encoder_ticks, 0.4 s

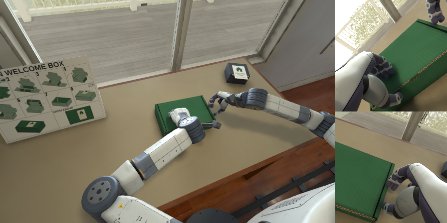R joints 49 39 -58 111 34 -72 75, 568 -99 92, 4 34 -94, 99 -12 0, 34, tips 12 22 125, 24 70 125, 6 70 125, -10 40 66, -21 39 59. L joints 59 40 -76 117 25 -73 66, 545 84 86, 16 -3 -99, -97 21 -16, 44, tips 15 -17 124, 21 -76 125, 4 -75 125, -13 -78 122, -28 -79 109. Torso joints 660. Base. Camera 178 357 775, 52 -28 -80, -37 -93 9
2600,2497,1390,3314,2437,1229,2898,34,12,22,125,24,70,125,6,70,125,-10,40,66,-21,39,59,2719,2501,1187,3378,2333,1217,2796,44,15,-17,124,21,-76,125,4,-75,125,-13,-78,122,-28,-79,109,660,0,0,2048

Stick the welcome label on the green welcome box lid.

2623,2555,1393,3368,2380,1193,2920,32,15,24,124,24,71,125,6,71,125,-10,40,65,-21,39,59,2773,2543,1213,3362,2471,1306,2647,31,15,-23,124,21,-69,125,4,-67,125,-12,-69,122,-28,-72,109,660,0,0,2048
